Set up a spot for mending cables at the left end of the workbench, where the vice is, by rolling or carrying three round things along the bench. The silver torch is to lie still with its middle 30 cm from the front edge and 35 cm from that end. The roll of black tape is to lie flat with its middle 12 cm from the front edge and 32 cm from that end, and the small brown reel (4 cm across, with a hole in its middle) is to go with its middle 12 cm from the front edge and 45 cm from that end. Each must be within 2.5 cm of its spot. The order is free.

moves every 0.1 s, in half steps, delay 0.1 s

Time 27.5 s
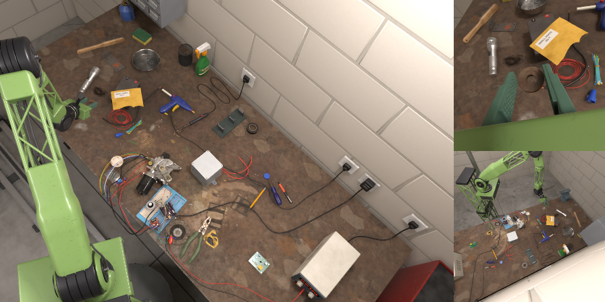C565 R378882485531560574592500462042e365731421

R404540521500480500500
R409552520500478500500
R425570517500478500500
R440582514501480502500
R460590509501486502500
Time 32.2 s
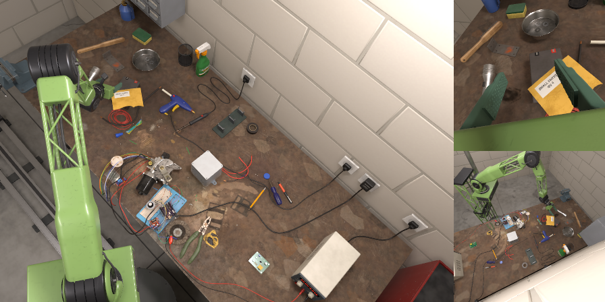C565 R407881513525557578595500470080e393737424

R502500499 B451465430
B451462427
B454461429
B460461434
B468464442
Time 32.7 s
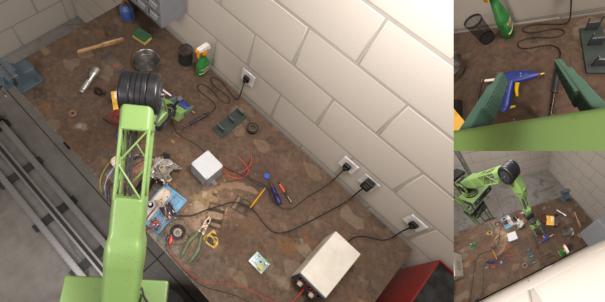C565 R497881486544557569584501446080e459737405

B476470453
B483479467
B491489483
hold
hold
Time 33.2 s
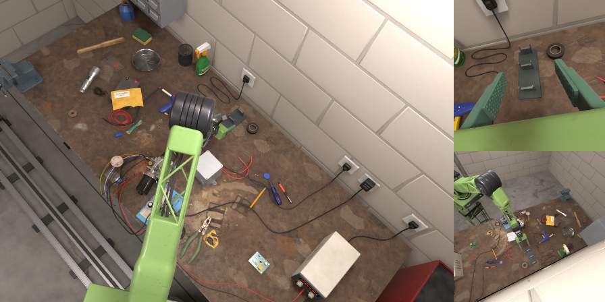C565 R541881467552557563577501436080e499737388

hold
hold
hold
hold
hold
R533504507500502500500
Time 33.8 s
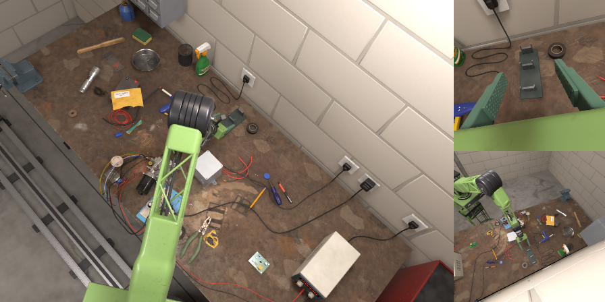C565 R540881468553557563577500436080e498737388

R567508516
R593512524500504500500
R600514526502506499500
R599524525502506499500
R598540523502506499500
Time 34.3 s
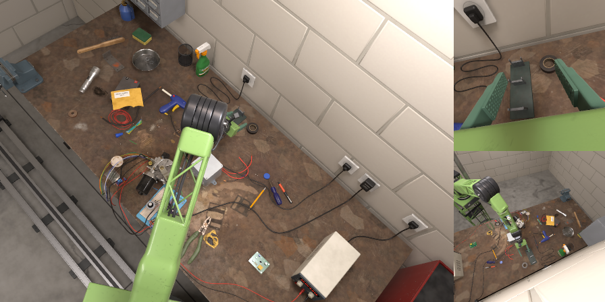C565 R558884472555557562575500433080e509742388

R581558519502506499500
R561576513499506498500
R534578509499504498500
R512566504
R500538500
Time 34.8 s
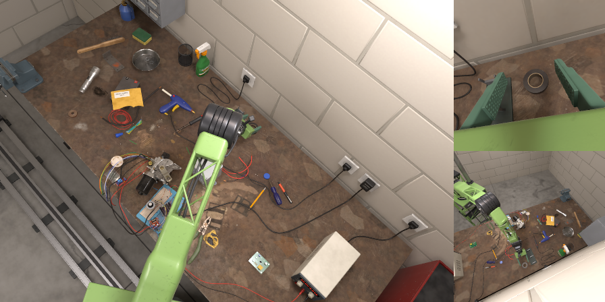C565 R577900477558556558571500430080e522761392

hold
hold
hold
R500502500
hold
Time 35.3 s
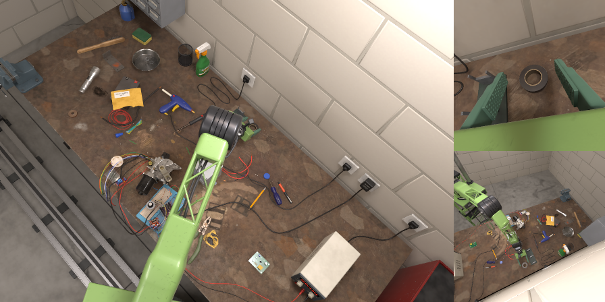C565 R577905477559556559571500429080e522765393

R502512503
R509534511
R514550515
R513550513501500502500
R509538511
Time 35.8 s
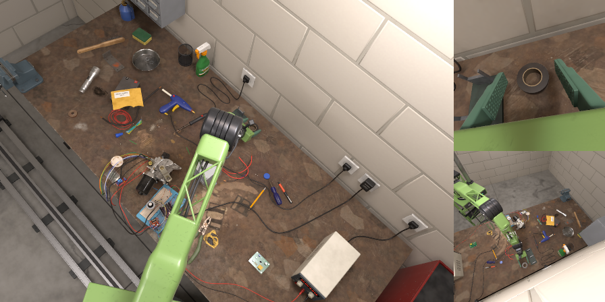C565 R579911479559556558571500429080e524772395

R508528509
R506518506
hold
hold
hold
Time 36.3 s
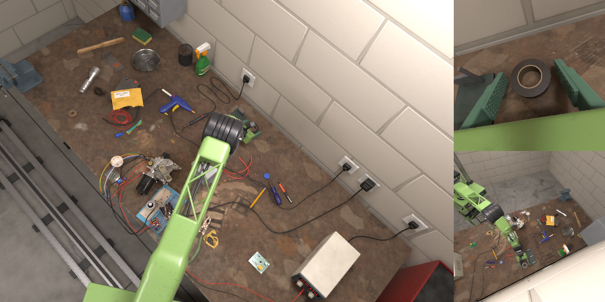C565 R581918481558556559571501429080e525779396

R500500500500500500476
hold
R500502500
hold
hold
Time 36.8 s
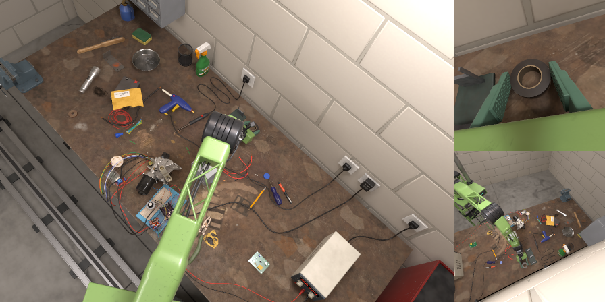C565 R581918481558556559571501429062e525779396

hold
R500500500500500500492
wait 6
R499500503
hold
hold
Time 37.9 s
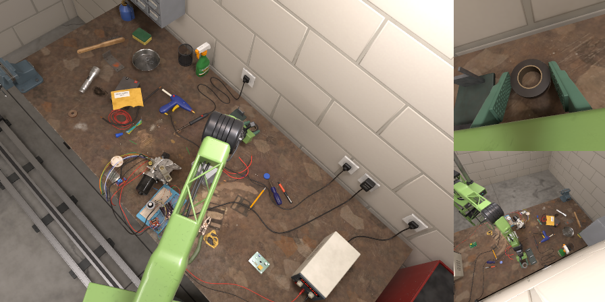C565 R580918481558556559571501429062e525779396

hold
R500476500
R498448501
R493420500
R485408498499498498500
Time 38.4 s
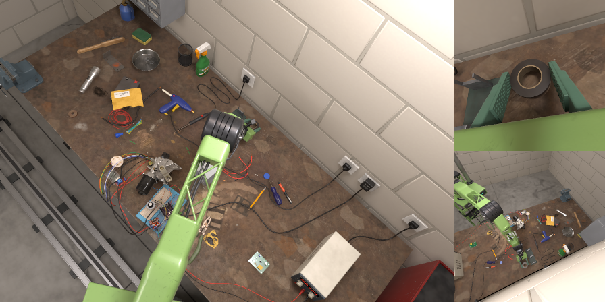C565 R580911481558556559571501430062e525774395

R466404498499496498500
R447410498500494500500
R428426499500494500500
R415442497500494500500
R402458499500494500500
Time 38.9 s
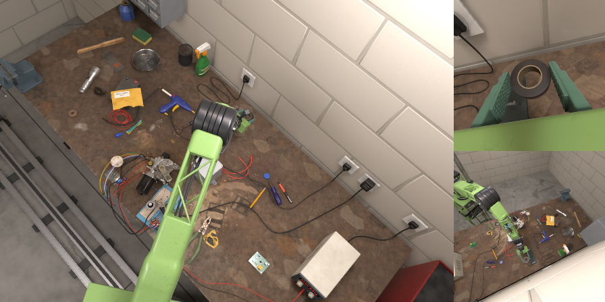C565 R567888480556556562574500433062e516752390

R398470496500494500500
R405482496
R421488498499498498500
R455494500
R486498500500498500500
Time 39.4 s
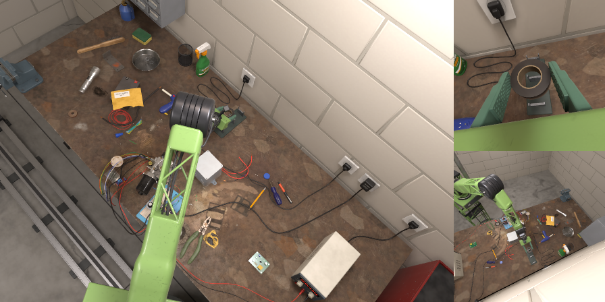C565 R542881480554555564577499436062e499742390

hold
hold
B501501501
B504505507
B509514517
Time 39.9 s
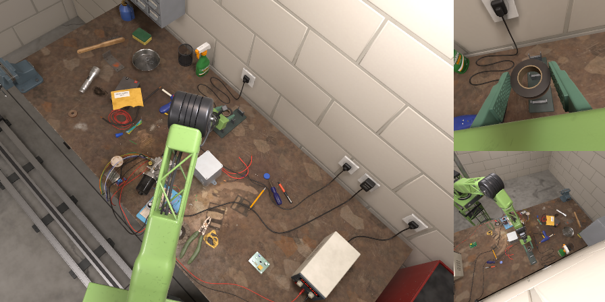C565 R541881480553555564577500436062e498742391

B516524530
B524533542
B530540552
B536545559
B541547564
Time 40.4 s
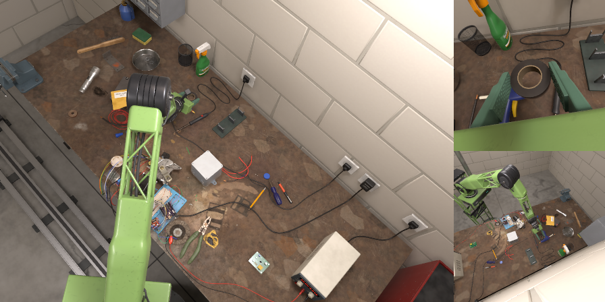C565 R490881503543555571586500448062e465742406

B544547567
B546544567
R499498498 B547540564
B545535558
B540528551
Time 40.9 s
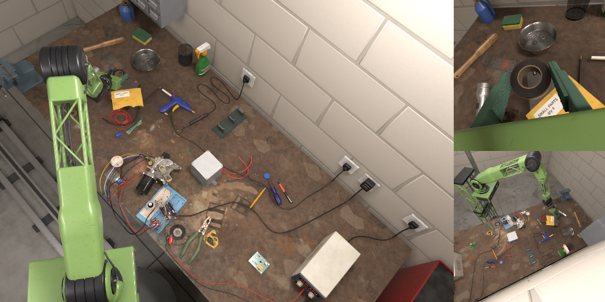C565 R400881529525555579596499470062e399742428

B533521542
B525515531
B515508518
hold
hold
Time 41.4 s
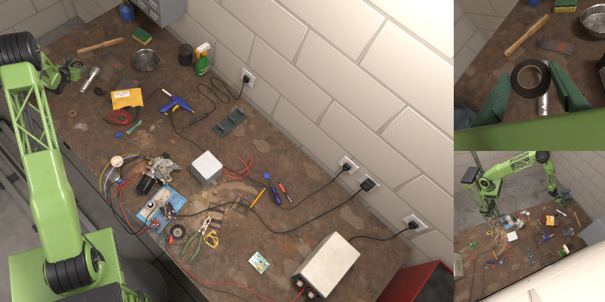C565 R356882536515555582598499482062e362742437

hold
hold
hold
hold
hold
hold
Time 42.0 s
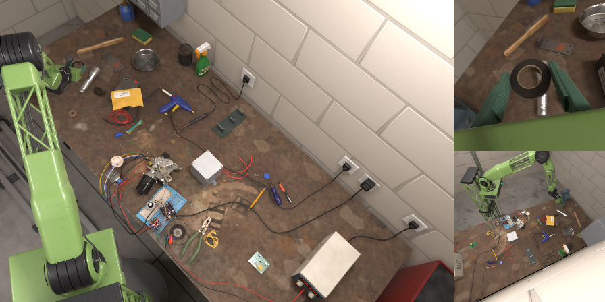C565 R357881536515555582598500482062e362742437

hold
R472504482
R444510464500498500500
R423516450500496500500
R419522447500494500500
R417534448500494500500
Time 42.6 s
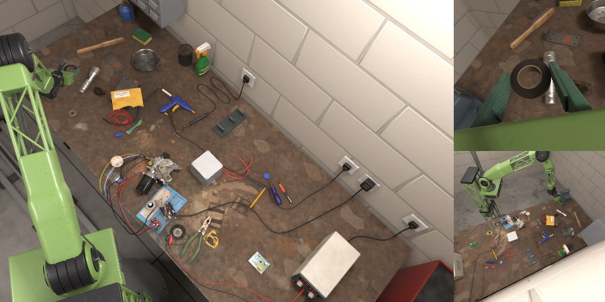C565 R347883529514555582599500484062e354742434

R420548449498494501500
R433566458498494501500
R448580467500494500500
R464590478
R479592485500498500500
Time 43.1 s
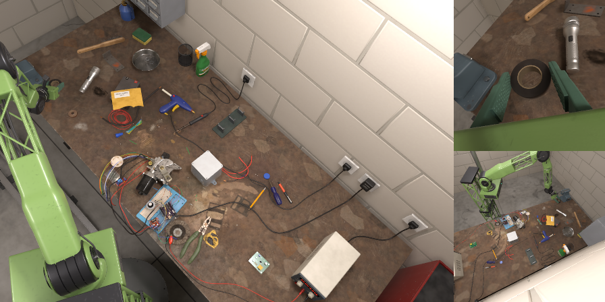C565 R328898517509556582599500489062e338753432

R490576492
R496558498
R500538500
R500526500
R500510500
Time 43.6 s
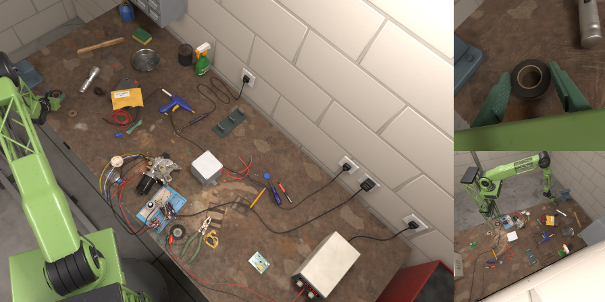C565 R325917515508556583599500490062e333769436

R500502500
hold
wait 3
R502500499
hold
hold
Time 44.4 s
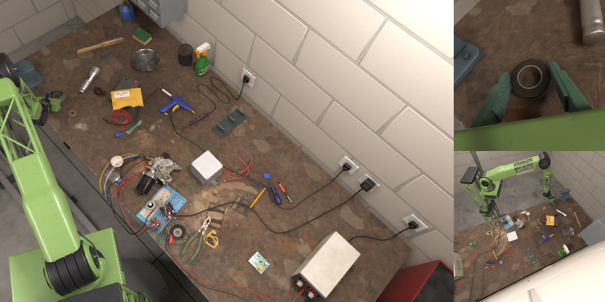C565 R325918515508556583600500490062e333771436

hold
R500500500500500500518
hold
hold
hold
hold
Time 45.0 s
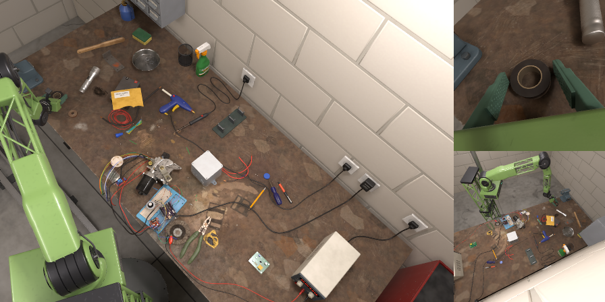C565 R325918515508556583600500490079e333771437

hold
R500488500
R500470500
R501448497
R500430496
